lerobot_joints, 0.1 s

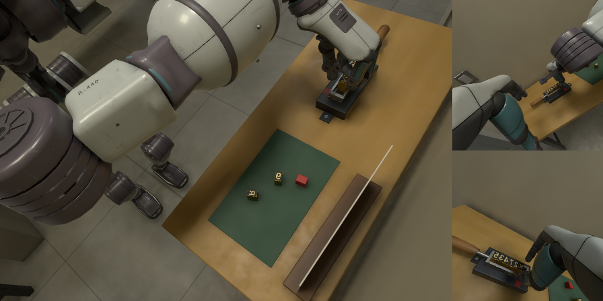R joints 136 -10 -92 82 62 -90 96, 709 363 85, 3 2 -100, 100 -7 3, 13, tips 21 35 153, 23 80 155, 9 56 79. L joints 86 108 -26 120 100 -71 22, 538 527 253, 0 0 -100, -100 0 0, 119, tips 21 14 152, 30 -128 154, 6 -130 154. Torso joints 286. Camera 851 -45 582, -41 26 -87, 76 62 -18
{"right_j1.pos": 136.0, "right_j2.pos": -9.6, "right_j3.pos": -92.0, "right_j4.pos": 81.8, "right_j5.pos": 61.6, "right_j6.pos": -90.5, "right_j7.pos": 95.9, "right_grip.pos": 11, "right_thumb_x.pos": 21.2, "right_thumb_y.pos": 35.1, "right_thumb_z.pos": 152.8, "right_index_x.pos": 23.1, "right_index_y.pos": 80.1, "right_index_z.pos": 154.9, "right_middle_x.pos": 9.1, "right_middle_y.pos": 56.1, "right_middle_z.pos": 78.7, "left_j1.pos": 85.5, "left_j2.pos": 108.0, "left_j3.pos": -25.7, "left_j4.pos": 119.5, "left_j5.pos": 99.9, "left_j6.pos": -70.9, "left_j7.pos": 21.9, "left_grip.pos": 100, "left_thumb_x.pos": 21.5, "left_thumb_y.pos": 13.8, "left_thumb_z.pos": 151.8, "left_index_x.pos": 29.8, "left_index_y.pos": -128.1, "left_index_z.pos": 154.1, "left_middle_x.pos": 5.8, "left_middle_y.pos": -130.1, "left_middle_z.pos": 154.5, "t1.pos": 286.0}

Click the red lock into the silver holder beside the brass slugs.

{"right_j1.pos": 136.4, "right_j2.pos": -2.5, "right_j3.pos": -91.8, "right_j4.pos": 88.6, "right_j5.pos": 62.2, "right_j6.pos": -89.7, "right_j7.pos": 94.0, "right_grip.pos": 11, "right_thumb_x.pos": 21.3, "right_thumb_y.pos": 34.5, "right_thumb_z.pos": 152.8, "right_index_x.pos": 22.9, "right_index_y.pos": 80.5, "right_index_z.pos": 154.9, "right_middle_x.pos": 9.1, "right_middle_y.pos": 54.0, "right_middle_z.pos": 87.4, "left_j1.pos": 85.4, "left_j2.pos": 107.9, "left_j3.pos": -25.4, "left_j4.pos": 119.5, "left_j5.pos": 99.8, "left_j6.pos": -71.1, "left_j7.pos": 22.0, "left_grip.pos": 100, "left_thumb_x.pos": 21.4, "left_thumb_y.pos": 13.5, "left_thumb_z.pos": 151.9, "left_index_x.pos": 29.7, "left_index_y.pos": -129.0, "left_index_z.pos": 154.4, "left_middle_x.pos": 5.8, "left_middle_y.pos": -130.1, "left_middle_z.pos": 154.5, "t1.pos": 285.9}
